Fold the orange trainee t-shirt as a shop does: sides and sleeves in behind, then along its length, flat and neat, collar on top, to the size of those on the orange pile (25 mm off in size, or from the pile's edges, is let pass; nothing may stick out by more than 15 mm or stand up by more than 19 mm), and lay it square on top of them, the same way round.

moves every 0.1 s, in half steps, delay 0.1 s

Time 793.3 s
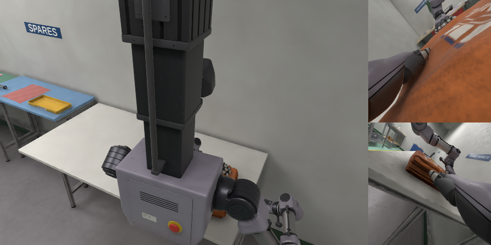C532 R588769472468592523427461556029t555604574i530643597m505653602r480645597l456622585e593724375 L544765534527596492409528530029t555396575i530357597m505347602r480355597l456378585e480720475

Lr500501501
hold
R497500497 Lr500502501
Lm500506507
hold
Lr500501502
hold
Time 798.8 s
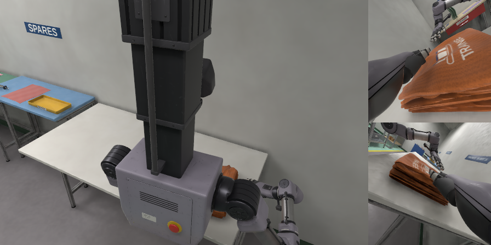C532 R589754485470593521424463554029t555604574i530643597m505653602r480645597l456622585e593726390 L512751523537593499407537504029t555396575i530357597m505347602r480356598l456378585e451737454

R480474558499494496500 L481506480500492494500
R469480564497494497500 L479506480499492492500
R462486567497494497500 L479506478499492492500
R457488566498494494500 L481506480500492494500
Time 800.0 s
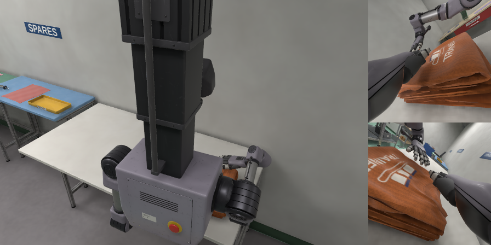C532 R561748524476596512415473545029t555604574i530643597m505653602r480645597l456622585e559724440 L505755513545589503411545493029t555396575i530357597m505347602r480356598l456378585e436740438

R438512540499496496500 L500506496
R444516533499496496500 L499506496
R456518526 L499508496501500497500
R466522518 L498508494
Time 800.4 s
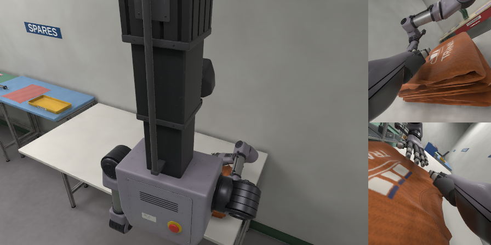C532 R549752532478597510413476543029t555604574i530643597m505653602r480645597l456622585e550720447 L504756513546589504412546493029t555396575i530357597m505347602r480356598l456378585e435740437

R475526512 L498506494
R481526507 L499506496500498500500
R489516504502500499500
hold
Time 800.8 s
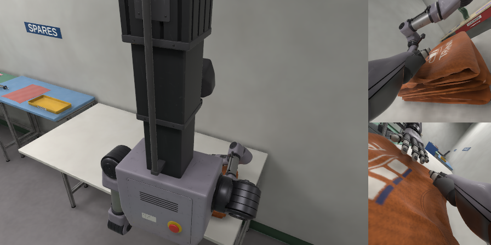C532 R544756533478597511413476543029t555604574i530643597m505653602r480645597l456622585e547720447 L504757512547588504412547492029t555396575i530357597m505347602r480356598l456378585e434740436

hold
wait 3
R503500501
hold
hold
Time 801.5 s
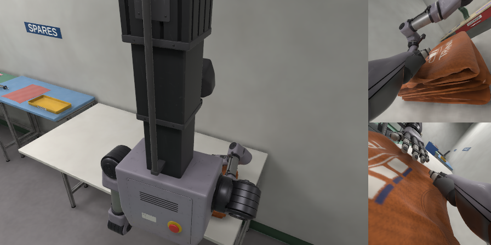C532 R545756534478597511413476543029t555604574i530643597m505653602r480645597l456622585e547720447 L504757512547588504412547492029t555396575i530357597m505347602r480356598l456378585e434740436

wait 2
R500506500
R500512500
R500512500
R500510500
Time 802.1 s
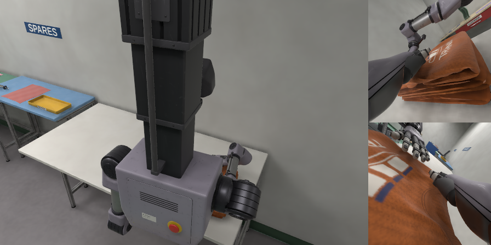C532 R545758534478597511413476543029t555604574i530643597m505653602r480645597l456622585e547720447 L504757512547588504412547492029t555396575i530357597m505347602r480356598l456378585e434740436

R500508500
R500508500
R500508500
R500508500
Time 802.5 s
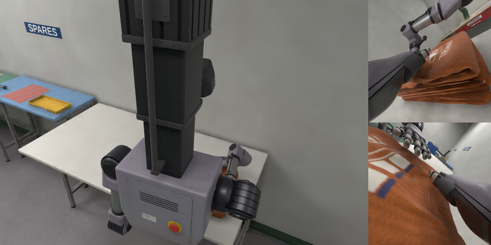C532 R545760534478597511413476543029t555604574i530643597m505653602r480645597l456622585e547720447 L504757512547588504412547492029t555396575i530357597m505347602r480356598l456378585e434740436

R500508500
R500508500
R500506500
R500506500
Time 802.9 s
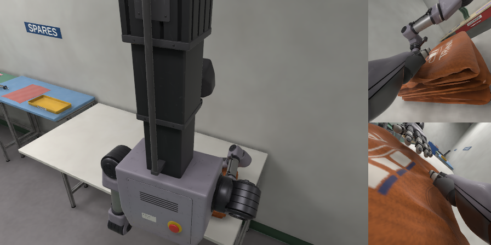C532 R545761534478597511413476543030t555604574i530643597m505653601r480645597l456622585e548720447 L504757512547588504412547492029t555396575i530357597m505347602r480356598l456378585e434740436

R500508500
R500508500
R499508498i500500501
R499508498m500499501
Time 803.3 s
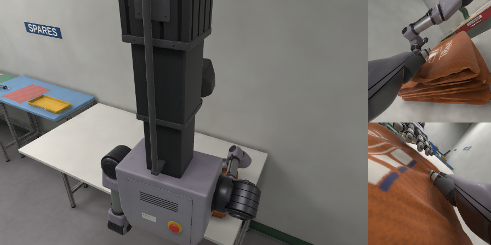C532 R545763534478597511413475543030t555604574i530644596m505654601r480645597l456622585e548720447 L504757512547588504412547492029t555396575i530357597m505347602r480356598l456378585e434740436

R500510500m500499502
R500510500 L499500498
R499508498i500498502m500498504
R499510498i500497503m500497504
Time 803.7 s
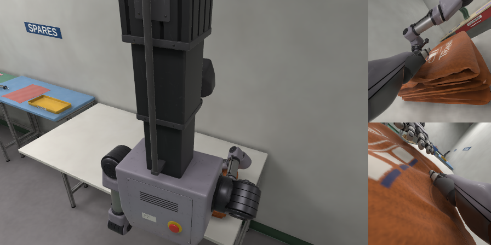C532 R545764534477597512413474543032t555604574i530645595m505656600r480645597l456622585e548721447 L504757512547588504412547492029t555396575i530357597m505347602r480356598l456378585e434740436

hold
R499510498i500497504m500498502r500499501 L500500500
hold
R499510498i500497504
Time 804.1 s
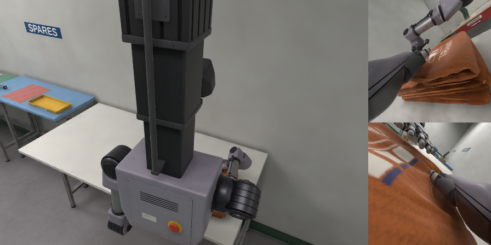C532 R545764534476596512413473542031t555604574i530645595m505655600r480645597l456622585e549721447 L504757512547588504412547492029t555396575i530357597m505347602r480356598l456378585e434740436

Ri499496504
Rm500498501r500499502
R499510498m500498501
R499512498i499496504m500498500 L499504498
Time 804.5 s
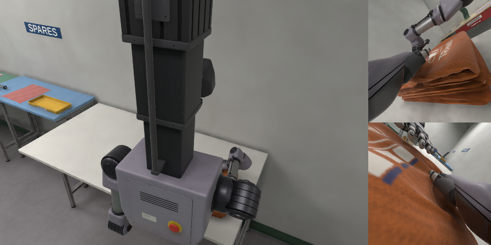C532 R545764534476596513414473542031t555604574i530644596m505655601r480645597l456622585e549721447 L504757512547588504412547492029t555396575i530357597m505347602r480356598l456378585e434740436

L499516498
R501512497i499496505m500498500 L499526498
R501512497i499495506m500496503r500498501 L500530500
R501512497m500495505 L499530498
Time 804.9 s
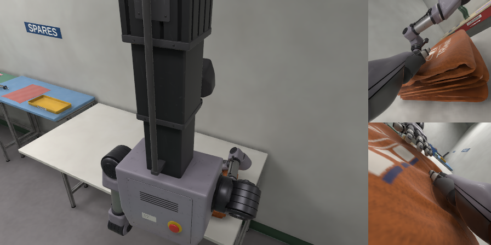C532 R545765534476596513413473542032t555604574i530645595m505656597r480646597l456622585e549721447 L504761512547588504412547492029t555396575i530357597m505347602r480356598l456378585e434740435

Rr500498501 L499528496
R500514496i499494507m500493508 L498524494
Rm500493508 L498518494
Ri499493508m500494507 L496512491
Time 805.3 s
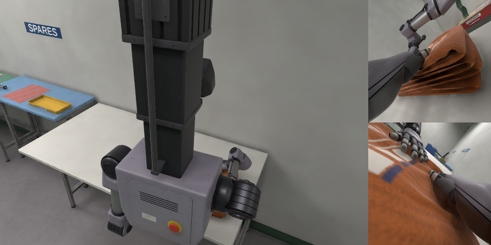C532 R544765534476596513414472542031t555604574i530645595m505655598r480645596l456622585e549721447 L504766511547588504412547492029t555396575i530357597m505347602r480355598l456378585e434740434

Rm500493508r500498503 L495508487
R502516495m500493509 L493506483
Ri499493508m500492510 L493506483500502500500
Rm500492510r500497503 L493504481t501500500i500501501
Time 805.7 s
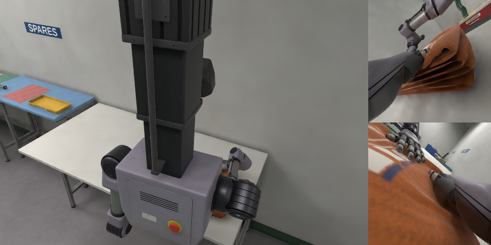C532 R544765534475596513414472542031t555604574i530644596m505655599r480645596l456622585e549721447 L503768509547588504412547492030t555396575i530356596m505346601r480355597l456378585e433740431

Ri499492508m500492510 L492504480
Ri499492508 L491504478l500501501
Rr500498503 L489504478
Ri499492508m500491509 L489504478t502501499m500501501
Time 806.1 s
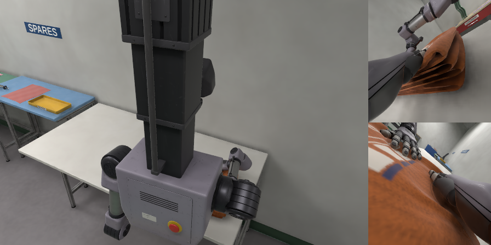C532 R544765534475596514414471541031t555604574i530644596m505655600r480644597l456622585e549721447 L502768506547588504412547492029t555396575i530357597m505346601r480355597l456378585e431739428

Rm500491510 L492504480
L492504480r500502502
Rm500491510 L491504478
L491504478
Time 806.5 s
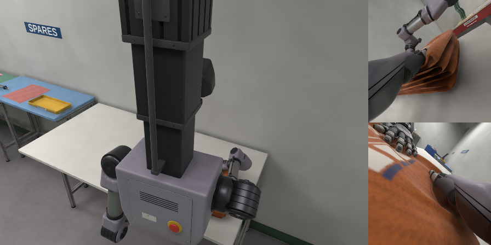C532 R544765534474596514414471541030t555604574i530643597m505655601r480645598l456622585e549721446 L500768502547588504412548492029t555396574i530357597m505347602r480355597l456378585e429739425

L491504478
Rm500490510 L491504478t501500501m500500501
L491504478
Rr500498501 L491504478t502501501
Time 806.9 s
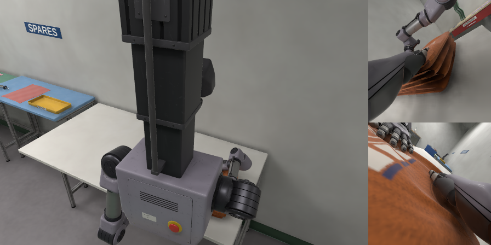C532 R544765534474596514414471541030t555604574i530643597m505654601r480644598l456622585e549721446 L499768498547588504412547492030t555396574i530357597m505346602r480355597l456378585e427738421

Rm500490510 L492504480t502501500
Ri499493508 L491504478m500501500
R502516495 L491504478
Rm500489510 L492504480t503501500m500500499
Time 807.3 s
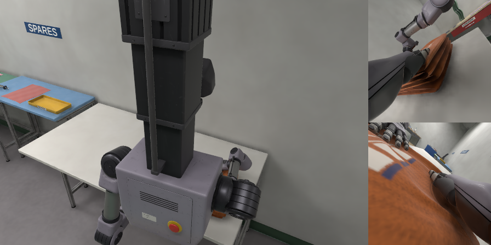C532 R544765534474596514414471541030t555604574i530643597m505654601r480644597l456622585e549721447 L497768494547588504412547492029t555396574i530357597m505347603r480356597l456378585e425737417

L492504480
Rr500499502 L492502480
L492502480
Ri499493507m500490511 L492504480
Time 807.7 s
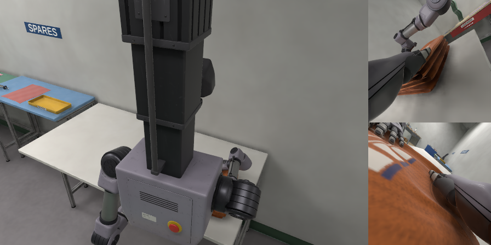C532 R544765534474596514414471541030t555604574i530643597m505654601r480644598l456622585e549721447 L496768491547588504412547493030t557397574i530357597m505346601r480356598l456378585e423736414

Rr500499501 L493502481
Rm500489511 L493502481t499499500
Rm500489511 L493502481t498499500m500500501
Rr500500501 L493502481
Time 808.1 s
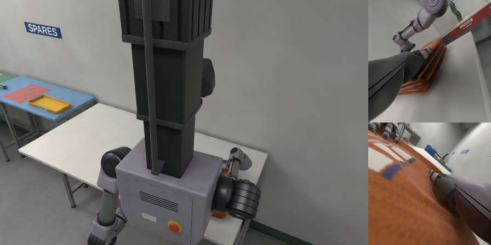C532 R544765534474596514414471541030t555604574i530643597m505654602r480644598l456622585e549721447 L494768487547588504412547493030t557397574i530357597m505346601r480356598l456378585e421734411

Ri499493506 L493502481t497499500
Rm500489511 L493502481l500501501
L493502481t501500500m500500499
L493502481t501500500i500500499
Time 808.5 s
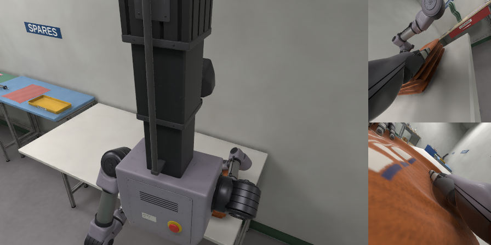C532 R544765534474596514414471541029t555604574i530643597m505654601r480645598l456622585e549721447 L493768484547588504412547493029t554396574i530357597m505346602r480356598l456378585e418733408

Ri499494507r500499500 L493502481i500500499m500501500
Rr500499500 L494502481t501501500i500499500
Rr500500499 L494502481m500500501
Rr500499500 L493502481t500501500r500500501
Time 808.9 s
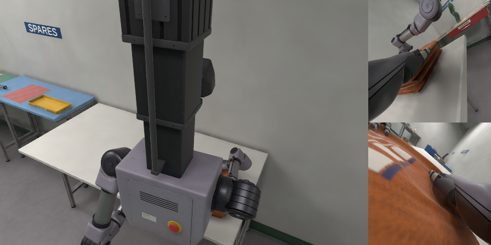C532 R544765534474596514414471541030t555604574i530643597m505654602r480644599l456622585e549721447 L491768480547588504412547493030t556396574i530356596m505347601r480356598l456378585e417731404

Rr500499499 L493502481t499500500i500501501l500500501
Rr500499498 L493502483t499499500i500500499m500501501
Ri499494506m500489511 Li500500499m500501500r500501500
R502516493r500502494 Li500500499r500500499
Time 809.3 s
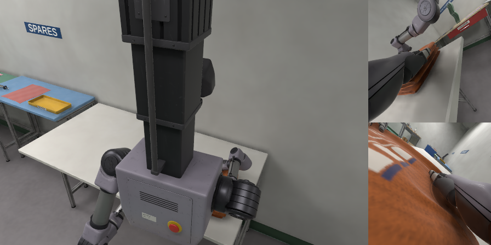C532 R544765534474596514414471541030t555604574i530643597m505654602r480644598l456622585e549721447 L490768477547588504412547493030t556396574i530357597m505346602r480354597l456377585e415729402

Li500500501
Ri499495506r500503497 Lt501500500r500499499
R502516495m500488512r500502499 Lm500500501l500501500
R502512495 L499498496i500500499r500499498l500500499
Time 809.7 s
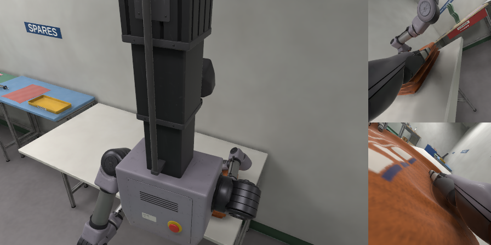C532 R544765534475596513414471542030t555604574i530643597m505654601r480647593l456622585e549721447 L490768477547588504412547493030t556396574i530356597m505346601r480355597l456378586e415730402

R500500494491502488500r500500502 L499490496t498499500i500499498r500499498l500500499
R500488494r500498504 L499482496t499500500l500501500
R500482496491500488500i499496504r500497504 L499480498i500499498r500499497
R502480495492500490500 L500478500i500499498r500499498l499498496
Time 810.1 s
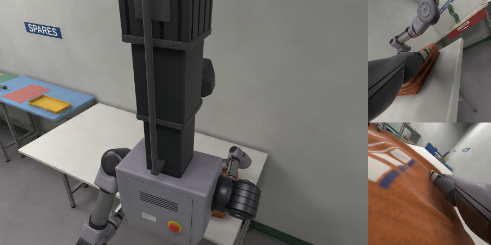C532 R544762534477597511413475543026t555604574i530640601m505650606r480646595l456622585e547720447 L490766477547588504412547493029t555396574i530358599m505346602r480356599l456381589e414729402

R504474494494500491500i500499500m500494506 L497478503i500498497
R510472492495502493500i500503497m500497502 L493476509498500501500i500498497
R518470491i501505495m500499500 L488474520
R523468489501504502500m500503497 L486472529501500502500r500497497
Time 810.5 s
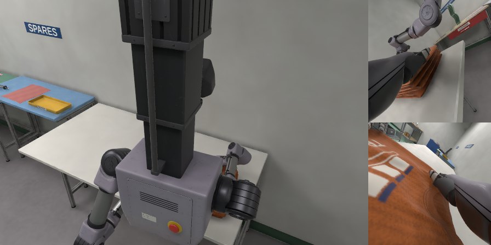C532 R546756532482598508413480544023t555604574i530640601m505644612r480644597l456622585e547720447 L489761478547588503412547492028t555396574i530359600m505346602r480358601l456380588e409729406

R529468486501504504500m500509492 L482470537501500502500
R532470483501504504500i500501499m500508492 L481472540499500503500r500497497l500501501
R534472482501504504500m500506494 L481474544r500498497l500498497
R538476481501506504500 L484476547501500502500
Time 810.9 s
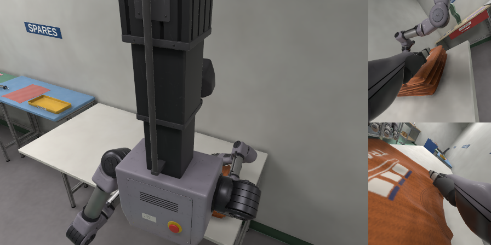C532 R552750529480597510414478547029t555604574i530643597m505652604r480644597l456622585e551722444 L485754486545589503411545492028t555396574i530359600m505346602r480355597l456381589e397726419

R543482479501508504500i500501498 L490482551501500504500
R546488475503510503500m500500499 L495486558r500499498
R548492475503512503500i500500499m500501498 L499488563499498503500
R548494475501512504500i500499501m500500499 L498490565
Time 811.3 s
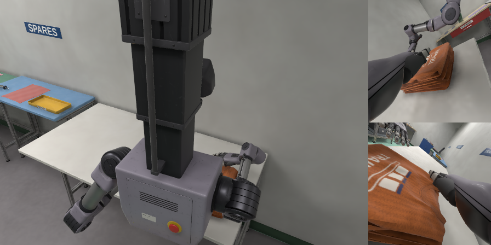C532 R562746524479597514418475552030t555604574i530644596m505653602r480644597l456622585e559726438 L483750498543590503410543492028t555396574i530359600m505347602r480357600l456380588e394726433

R552494473501512502500 L499490567501500502500
R552494475503510501500m500499501 L501490566501500502500
R550496474503510503500 L499490567r500497497
R550494474503512503500 L500490565501500504500
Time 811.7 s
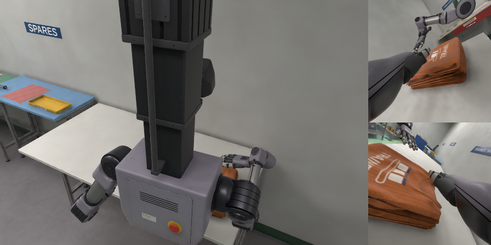C532 R572744519478596517423473558030t555604574i530643597m505653601r480644597l456622585e569728430 L483748513542591503410542492028t555396574i530359600m505346602r480358601l456380588e398727446

R552494473503512503500 L499488567501500504500r500497496
R552494473503512501500 L501488566r500498497
R552494473501512502500 L499490567499500503500r500499499
R550494474501512504500 L499490567500500504500r500501500
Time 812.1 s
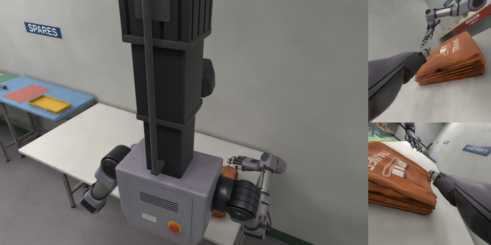C532 R583743513479595521429470564029t555604574i530643597m505653602r480644597l456622585e579728420 L482746527541591503409541492028t555396574i530359600m505347602r480354596l456380588e405727458

R550494474503510503500 L501490566
R550496474503512503500 L501488566r500501501
R548494475503512503500 L498490565501498502500l500501501
R541494477503510501500 L498490555501498504500l500498497
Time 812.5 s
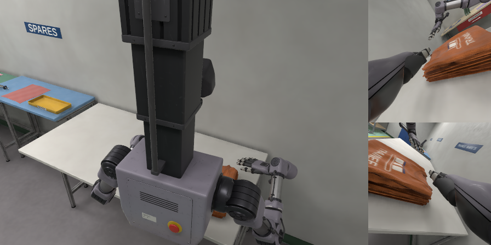C532 R594741507479595525436467570029t555604574i530643597m505653602r480644597l456622585e590726410 L482743542539592503408539492028t555396574i530359600m505346602r480355597l456380588e412726470

R523496489 L500496528
hold
hold
L500500500500500500500
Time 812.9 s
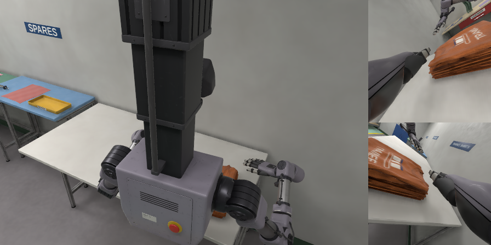C532 R598741505479594526438467571029t555604574i530643597m505653602r480644597l456622585e592725407 L482743547538592503408538492028t555396574i530359600m505347602r480355598l456380589e415726473

hold
hold
L512510493499504498500
L525522486500508496500
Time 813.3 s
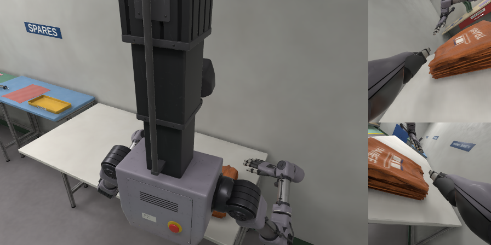C532 R598741505479594526438467571029t555604574i530643597m505653602r480644597l456622585e592725407 L482743547538592503408538492028t555396574i530359600m505346602r480355598l456380588e416726473

L530528484500510496500
L531528486500508496500
L529526486500508494500
L529526486500510494500
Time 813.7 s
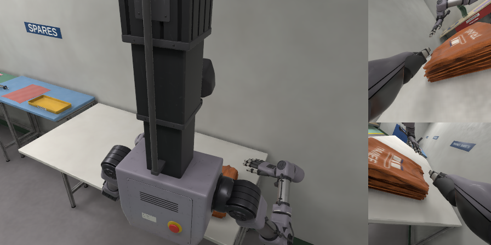C532 R598741505479594526438467571029t555604574i530643597m505653602r480644597l456622585e592725407 L489748544542591500409542498028t555396574i530359600m505346602r480355598l456380588e422729471

L529526486500510496500
L531526486500508496500
L531526486500508494500
L528528484500508496500
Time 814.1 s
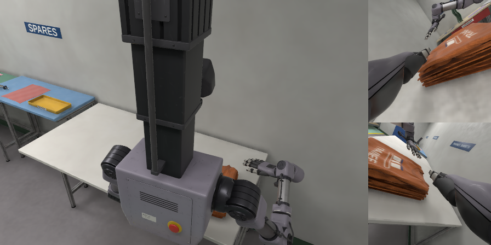C532 R599741505479594526438467571029t555604574i530643597m505653602r480644597l456622585e592725407 L496754541545589497411545504028t555396574i530359600m505347602r480355598l456380588e429731470

L527526487500510496500
L522524489500508496500
L515522494500504496500l500501501
L509520494499502498500l500498497
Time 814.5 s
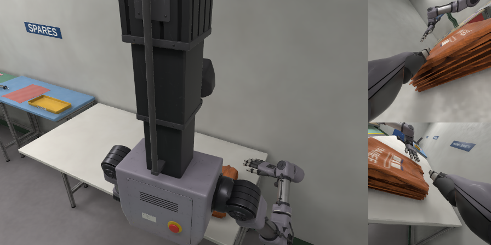C532 R599741505479594526438467571029t555604574i530643597m505653602r480644597l456622585e592725407 L501760538548587495413549510028t555396574i530359600m505347602r480355598l456380588e434732469

L504518499
L501518502
L498518501
L498518501
